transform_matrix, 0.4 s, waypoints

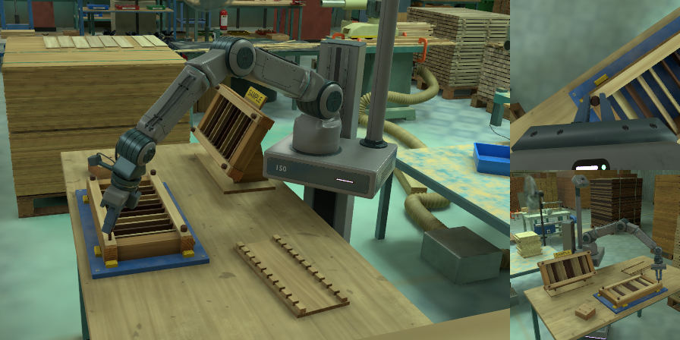R 688 -308 107, 9 -33 -94, -97 -26 0, 16. Base. Camera 1730 534 754, -86 -38 -35, -42 91 4
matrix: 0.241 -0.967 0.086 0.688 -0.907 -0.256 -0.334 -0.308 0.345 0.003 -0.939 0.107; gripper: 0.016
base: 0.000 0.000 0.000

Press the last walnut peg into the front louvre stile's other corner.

matrix: 0.242 -0.967 0.085 0.688 -0.907 -0.257 -0.333 -0.308 0.343 0.003 -0.939 0.093; gripper: 0.000
